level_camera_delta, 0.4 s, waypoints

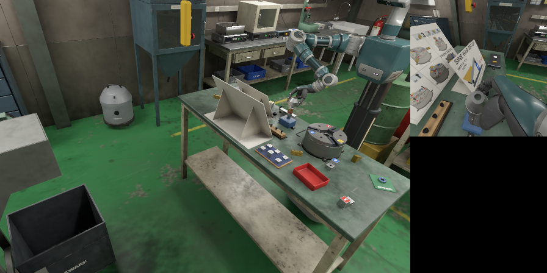R 567 639 1308, -45 85 -27, -50 1 86, 48, tips 14 15 125, 24 77 126, 6 78 126, -10 43 56, -22 42 51. Base. Camera 1618, 3 58 82, 100 -6 0

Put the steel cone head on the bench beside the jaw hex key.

R499483499500500499485t504533492i498483497m500484496r500500500l501500500 B500500500
